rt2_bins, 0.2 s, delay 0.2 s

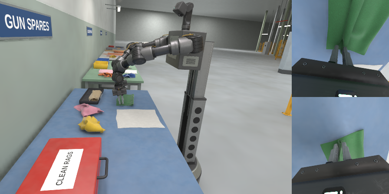R 487 -251 823, -31 2 -95, -95 7 31, 14. L 522 9 825, -18 1 -98, -98 5 18, 14. Base. Camera 572 1409 1351, -17 -93 -32, -99 15 7

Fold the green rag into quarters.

0 143 127 128 127 126 128 223 139 127 127 128 127 128 222 128 128 128
